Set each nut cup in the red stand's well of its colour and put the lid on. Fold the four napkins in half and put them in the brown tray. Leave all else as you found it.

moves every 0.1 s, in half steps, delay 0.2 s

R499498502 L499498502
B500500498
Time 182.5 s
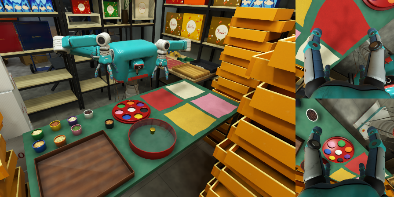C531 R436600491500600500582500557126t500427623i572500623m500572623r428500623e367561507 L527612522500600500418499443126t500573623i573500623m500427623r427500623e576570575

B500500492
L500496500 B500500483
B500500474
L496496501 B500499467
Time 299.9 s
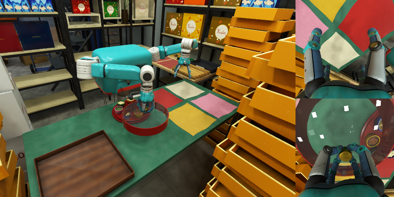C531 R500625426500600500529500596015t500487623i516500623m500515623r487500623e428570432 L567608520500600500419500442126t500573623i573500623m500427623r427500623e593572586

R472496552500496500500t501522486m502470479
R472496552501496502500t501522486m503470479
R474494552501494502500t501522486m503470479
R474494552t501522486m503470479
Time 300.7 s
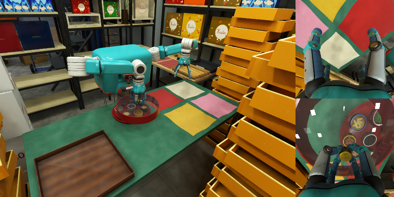C531 R489625448500600500523500597015t500487623i516500623m500515623r487500623e419566431 L567608520500600500419500442126t500573623i573500623m500427623r427500623e593572586

R472496552500496500500t501522486m503470479
R473496550500496500500t501522486i467500476m503470478e497486505
R473496550501496502500t501522486m503470478e502486506
R476498547501496502500t501522486m503470478e501488504
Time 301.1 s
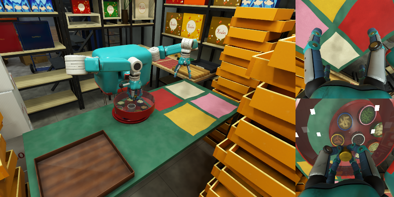C531 R483625459500600500519500598015t500487623i516500623m500515623r487500623e417565431 L567608520500600500419500442126t500573623i573500623m500427623r427500623e593572586

R481500539500496500500t501522486m503470478
R485508527t501522486m504470478
R492514515t501522486m504470478
R496512507t501522486m504470478r527500480
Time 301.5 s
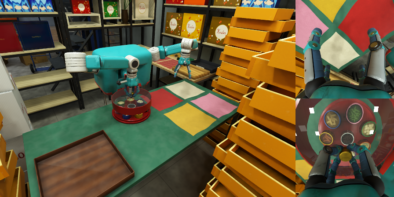C531 R479626469500600500516500599015t500487623i516500623m500515623r487500623e417562432 L567608520500600500419500442126t500573623i573500623m500427623r427500623e593572586

R499506502t501522486m504470478
R499502502t501522486m504470479
Rt501522486m504470479
Rt501522486m504470479
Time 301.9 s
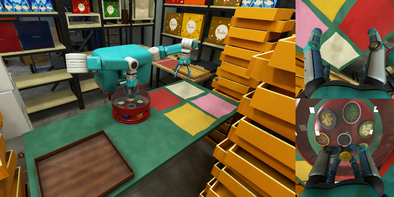C531 R478629471500600500516500599015t500487623i516500623m500515623r487500622e418564432 L567608520500600500419500442126t500573623i573500623m500427623r427500623e593572586

R500494500t501522486m504470478r527500481
R500496500t501522486m504470478
R498500501t501522486m504470478
R498506501t501522486m504470478
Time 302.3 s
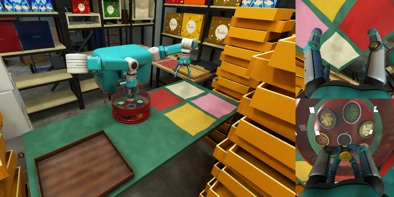C531 R478629471500600500516500599015t500487623i516500623m500515623r487500623e418564432 L567608520500600500419500442126t500573623i573500623m500427623r427500623e593571586

R498510501t501522486m504470478
R500514500t501522486m504470478
R500518500t501522486m504470478
R498518501t501522486m504470478
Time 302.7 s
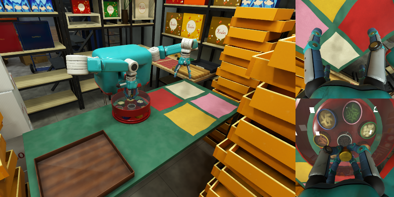C531 R478632470500600500516500599015t500487623i516500623m500515623r487500623e418565432 L567608520500600500419500442126t500573623i573500623m500427623r427500623e593572586

R499516502t501522486m504470478
R499516502t501522486m504470478
R499516502t501522486m504470478r526500481
R498516501t501522486m504470478
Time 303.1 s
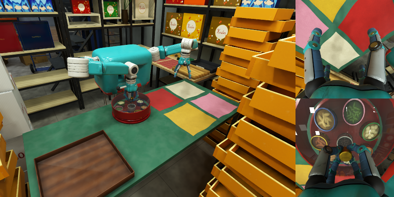C531 R478637470500600500516500599015t500487623i516500623m500515623r487500623e419568431 L567608520500600500419500442126t500573623i573500623m500427623r427500623e593572586

R498512501t501522486m504470478
R500510500t501522486i466500475m504470478
R501508502t501522486m505470478r526500482
R499504502t501522486i467500476m505470478
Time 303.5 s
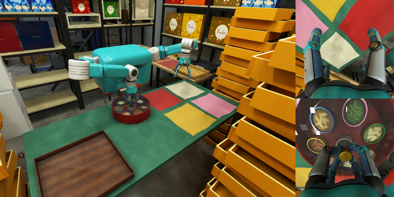C531 R478641470500600500516500599015t500487623i516500623m500515623r487500622e420570430 L567608520500600500419500442126t500573623i573500623m500427623r427500623e593572586

R499502502t501522486m505470478
Rt501522486m505470478
Rt501522486m505470478
Rt501522486m505470478
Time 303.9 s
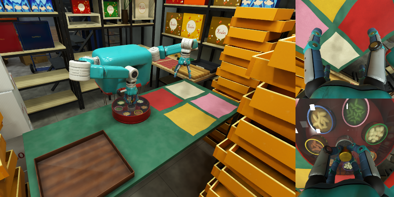C531 R478643470500600500516500599015t500487623i516500623m500515623r487500623e421571430 L567608520500600500419500442126t500573623i573500623m500427623r427500623e593571586

Rt501522486m505470478
Rt501522486m505470478
Rt501522486m505470478
R498498501t501522486m505470478
R498502501t501522486m505470478
R498504501t502522486m505470478
R498506501t502522486m505470478
R498508501t502522487m505470478
R498510501t502522487m505470478
Rt502522487m505470478
Rt502521487m505470478r525500483
Rt502521487m505470478
Rt502521487m505470478
Rt501517491i474500484m504476485r520500488
R498508501t500506498i490500496m502491496r507500497
R498502501t500499500i501500500m500501500r499500500
R498500501t500498500i502500500m500502500r498500500
R498498501t500497500i503500500m500502500r497500500
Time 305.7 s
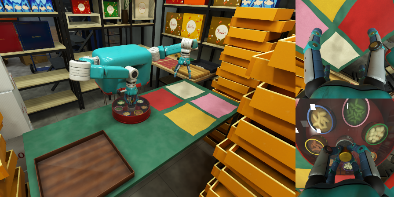C531 R478643470500600499516501599016t500486624i516500623m500516623r486500623e421571430 L567608520500600500419500442126t500573623i573500623m500427623r427500623e593572586

Rt500496500i503500500m500503500r497500500
Rt500487500i511500500m500512500r489500500
Rt500484500i512500500m500514500r486500500
Rt500485499m500511500
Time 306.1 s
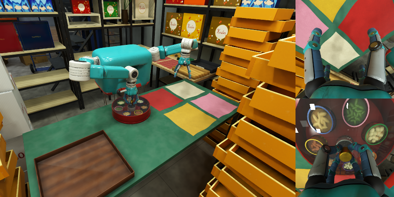C531 R478643470500600500516500599024t500482624i520500623m500520623r483500623e421571430 L567608520500600500419500442126t500573623i573500623m500427623r427500623e593572586

Rt500494499
Rt500500499m500503500
Rt500502500
hold
hold
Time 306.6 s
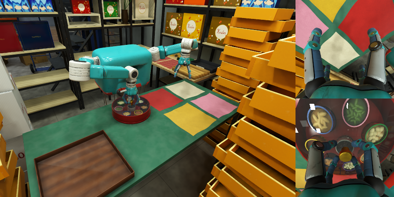C531 R478643470500600500516500599050t500468623i531500623m500532623r470500623e420571430 L567608520500600500419500442126t500573623i573500623m500427623r427500623e593571586

hold
Rt500501500 Li504500498r496500498
Li511500494r489500494
Li516500491r484500491
Li518500488r482500488
Li514500491r486500491
Li509500493r491500493
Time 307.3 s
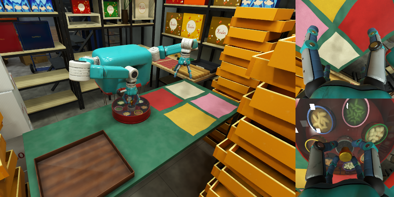C531 R478643470500600500516500599049t500469623i531500623m500532623r470500623e420571430 L567608520500600500419500442126t500573623i582500618m500427623r418500618e593571586

Li504500497r496500497
hold
R501496502 L500498500t500496500m500504500
R501488502 L503502495t500488500m500512500
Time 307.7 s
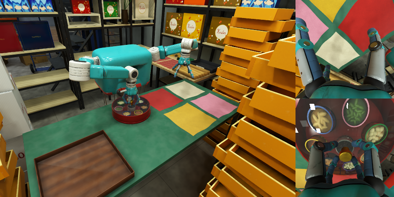C531 R478643470500600500516500599049t500470623i531500623m500532623r470500623e420571430 L567608520500600500419500442126t500573623i596500609m500427623r404500609e593572586

R498480501m500499500 L509508487t500488500m500512500
R498470501m500498500 L515514479t500490500m500511500
R499460502 L520520469t500493500m500511500
R501454502 L524524463t500495500m500511500
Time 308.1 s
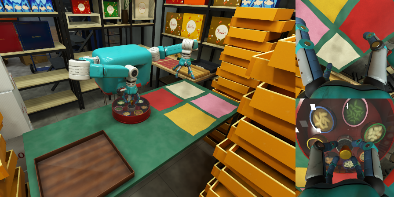C531 R478640470500600500516500599049t500470623i531500624m500532623r469500623e420570430 L568610518500600500419500442108t500561623i596500609m500439624r404500609e593572585

R500452500 L526524463t500495500m500511500
R499450498 L524524463t500494500m500511500
R501452496 L524524461t500493500m500511500
R503456491500506500500 L524524461t500492500m500511500
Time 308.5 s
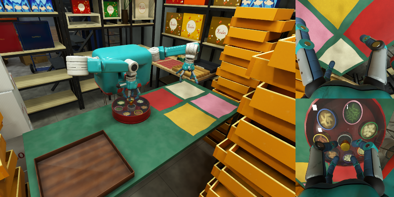C531 R478631470500600500516500599047t500470623i531500624m500531623r469500623e418566431 L574615510499600500419500442088t500553624i596500609m500452624r404500609e594576579

R506462484500516500500 L526526463t500492500m500512500
R508468479500524500500 L526526463t500493500m500512500
R510472476500528500500 L524524461t500490500m500506500
R511476474500528500500 L524524461t500488500m500505500
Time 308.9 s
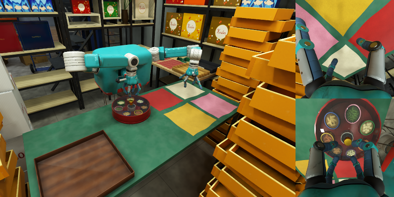C531 R479622467500600500524500597047t500470623i531500624m500531623r469500623e416562432 L579621501500600500419500442065t500544624i596500609m500465624r404500609e594579573

R512478471500530500500e495486506 L524524463t500488499
R512478471500530500500 L526524463t500497499i499500501m500508498r501500501
R511478474500528500500 L524524461t500496500i500500499m500501500r500500499
R508482477500524500500 L524524461t500497500i499500500m500504499r501500500
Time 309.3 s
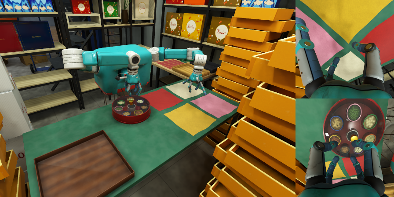C531 R481617461500600500544500590047t500470623i531500624m500531623r469500623e415559433 L585627493499600500419500442046t500530623i596500609m500471624r404500609e593583565

R506484479498520501500 L526524463t500493498i497500502m500507497r503500502
R505486488498514499500 L526524463t500499500i501500500m500498500r499500500
R505490494499510498500 L524524463i501500500r499500500
R501494498 L524524461i502500499r498500499
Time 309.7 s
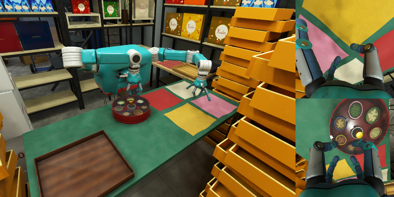C531 R483614456500600500559500581047t500470623i531500624m500531623r469500623e414557434 L591633484500600500419500442035t500526622i594500610m500478621r406500610e591586558

L524526463
L520532469499502498500
L514538477
L507538489
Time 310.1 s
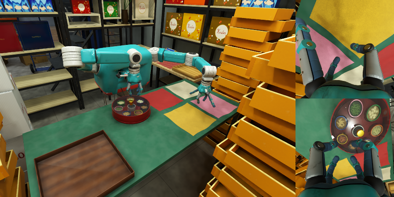C531 R484613455500600500561500579047t500470623i531500624m500531623r469500623e414557434 L596640476500600500419500442042t500528623i596500609m500473623r404500609e588590549

L503534497
L501524502
L498512501
L498504501
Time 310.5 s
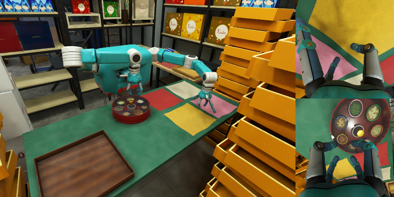C531 R484613455500600500561500579047t500470623i531500624m500531623r469500623e414557434 L598648474500600500418500443042t500528623i596500609m500472623r404500609e586594545

hold
L499498502
hold
hold
L497500503
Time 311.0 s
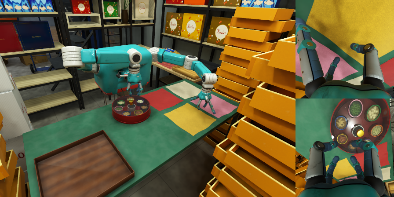C531 R484613455500600500561500579047t500470623i531500624m500531623r469500623e414557434 L598650474500600500418500443042t500528623i596500609m500472623r404500609e586595545

L497506505
L496512507
L497516509
L496518507
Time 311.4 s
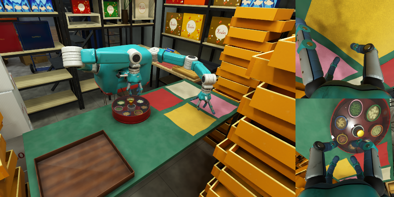C531 R484613455500600500561500579047t500470623i531500624m500531623r469500623e414557434 L597651474500600500418500443042t500528623i596500609m500472623r404500609e586595546

L498520507
L497520505
L499516502
L498512501
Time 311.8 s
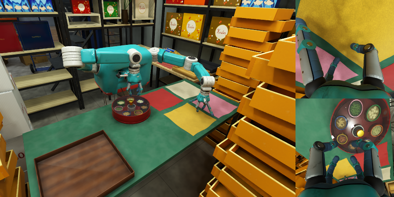C531 R484613455500600500561500579047t500470623i531500624m500531623r469500623e414557434 L597656475500600500418500443042t500528623i596500609m500472623r404500609e587597547

L499510502
L499508502
L501510502
hold
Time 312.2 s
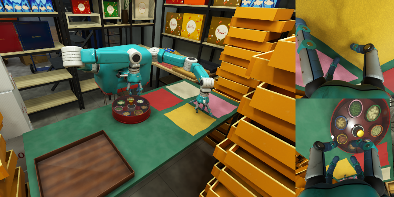C531 R483613455501600500561500579047t500470623i531500624m500531623r469500623e414557434 L597658475500600499418500443041t500527623i596500609m500472623r404500609e586599548

Lt500502501
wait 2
L501506504501500502500t500494501m500507501
L501504504499500504500t500498500m500504499
Lt500488495i499500501m500518493r501500501
L498504501t500479489i496500503m500531484r504500503
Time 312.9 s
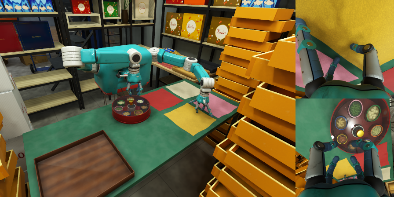C531 R483613455501600500561500579047t500470623i531500624m500531623r469500623e414557434 L597658475499600499418499443039t500525624i596500609m500473623r404500609e587599548

Lt500475485i494500505m500535477r506500505
Lt500483490i495500504m500523484r505500504
Lt500512507i504500497m500487509r496500497
Lt500504505i502500498m500498505r498500498
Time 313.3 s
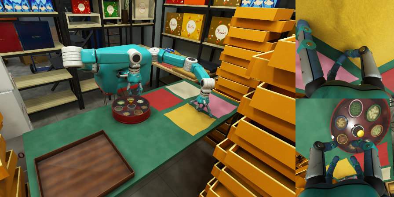C531 R484613455500600500561500579047t500470623i531500624m500531623r469500623e414557434 L597659475498600499418498443000t500507614i591500613m500498612r409500613e587600548

Lt500492497i499500500m500511495r501500500
Lt500501502i503500498m500496504r497500498
Lt500509505i504500496m500485507r496500496
hold
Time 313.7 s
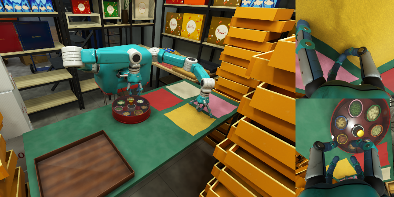C531 R484613455500600500561500579047t500470623i531500624m500531623r469500623e414557434 L597659475498600499418498443000t500507618i591500612m500498615r409500612e587600548

Lt500508504m500490504
Lt500495502m500500502
Lt500495502i501500500r499500500
Lt500495501m500503501
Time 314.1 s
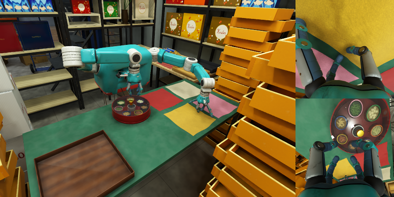C531 R484613455501600500561500579047t500470623i531500624m500531623r469500623e414557434 L597658475498600499418498443015t500514621i595500608m500485622r405500608e587599548

Lt500495500m500505500
Lt500499500m500505500
Lm500506500
Lt500500499m500506499
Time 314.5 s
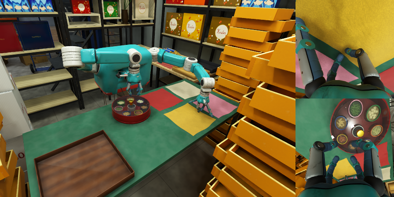C531 R483613455501600500561500579047t500470623i531500624m500531623r469500623e414557434 L596658475498600498418497443008t500509624i597500608m500487624r403500608e587599548

Lm500507499
hold
Lm500506499
Lm500508501
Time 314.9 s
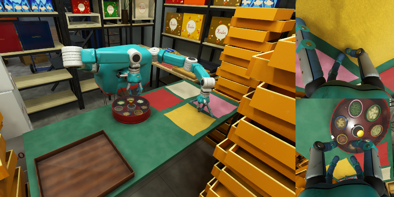C531 R484613455500600500561500579047t500470623i531500624m500531623r469500623e414557434 L597658476498600499418498443004t500509623i596500608m500491624r404500608e587599548

hold
Lm500508500
Lt500490495i499500501m500518488r501500501
L496510499499500502500t500481488i496500503m500531473r504500503
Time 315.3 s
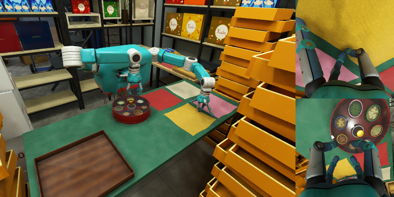C531 R483613456501600500561500579047t500470623i531500624m500531623r469500623e414557434 L597657476499600499418498442000t500509623i596500608m500495626r404500608e587599548

Lt500476481i494500505m500538460r506500505
Li495500504m500536463r505500504
L496504501t500480484i495500504r505500504
L496500501i495500504r505500504
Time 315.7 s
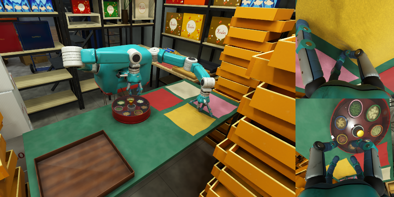C531 R484613456500600500561500579047t500470623i531500624m500531623r469500623e414557434 L597658475498600498418497442000t500503620i592500612m500498624r408500612e587599548

L496496499502500499500i494500504r506500504
L494490500i495500504r505500504
L496482499
L498478501499500498500i497500502r503500502
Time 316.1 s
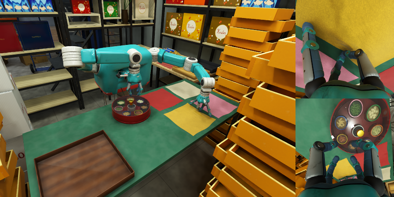C531 R484613455500600500561500579047t500470623i531500624m500531623r469500623e414557434 L596657475498600499418498442000t500503619i586500617m500498624r414500617e587599548

L498478501i499500501r501500501
L496480499
L496480499502500499500t500483487i499500501m500531467r501500501
L496484499t500489492i497500502m500524477r503500502
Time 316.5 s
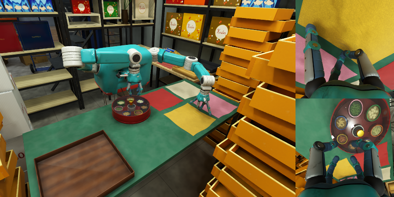C531 R484613455500600500561500579047t500470623i531500624m500531623r469500623e414557434 L596653475499600499418499442000t500503619i583500619m500498624r417500619e587597548

L498488501t500496497i496500502m500515487r504500502
L498490501499500498500t500504501i496500502m500506496r504500502
Lt500506502i502500499m500503498r498500499
hold
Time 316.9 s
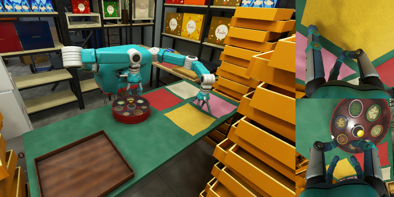C531 R484613455500600500561500579047t500470623i531500624m500531623r469500623e414557434 L596651475499600500418500442000t500503619i580500621m500496623r420500621e586596547

Li505500496r495500496
Lt500501500i507500495r493500495
Lt500504501i513500490m500497501r487500490
Lt500511501i514500489m500483501r486500489
L498496499t500518502m500476501
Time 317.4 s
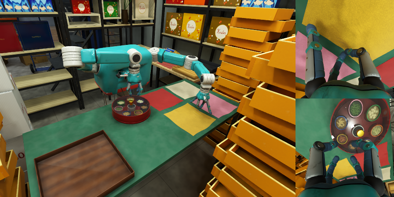C531 R484613455500600500561500579047t500470623i531500624m500531623r469500623e414557434 L595651475500600500418500442000t500509621i583500619m500497623r417500619e587595547

L495496497t500522501i503500497m500471500r497500497
L493498496t500519501i501500499m500476500r499500499
L491498497i502500499m500485500r498500498
L491498497t500505500i503500497
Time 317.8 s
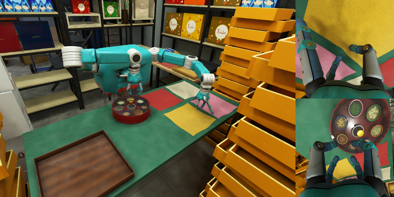C531 R484613455500600500561500579047t500470623i531500624m500531623r469500623e414557434 L595650474500600500418500442036t500526623i595500609m500477624r405500609e586595547

L490496495t500501500i502500498m500498500
L490496495
L490498495t500499500m500501499
L491498497
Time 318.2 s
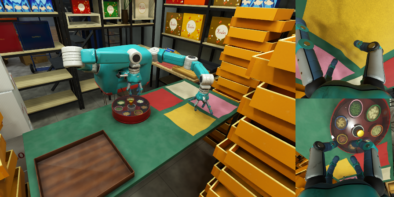C531 R484613455500600500561500579047t500470623i531500624m500531623r469500623e414557434 L593651473500600500418500442061t500538623i596500609m500463624r405500610e586595546

L491498497
L491500497
L493502496
L495504497
